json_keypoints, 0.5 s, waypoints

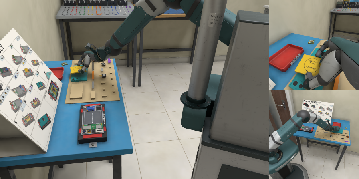R 192 738 40, -39 56 -73, 82 58 1, 33, tips 15 12 111, 16 76 107, 6 44 67. Base. Camera -661 171 542, 81 26 -53, 32 -95 3
{"arm": {"points": [238.9, 670.2, 127.3, 170.9, 722.5, 39.4, 214.0, 752.8, 39.9], "thumb": [15.3, 12.5, 111.3], "index": [16.3, 75.9, 107.4], "middle": [6.4, 44.4, 66.6]}, "base": [0.0, 0.0, 0.000]}

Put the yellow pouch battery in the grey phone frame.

{"arm": {"points": [71.2, 590.3, 131.1, -2.3, 630.2, 43.0, 22.4, 658.5, 43.3], "thumb": [15.3, 15.5, 111.4], "index": [17.0, 73.0, 106.7]}, "base": [-0.1, 0.0, 0.000]}
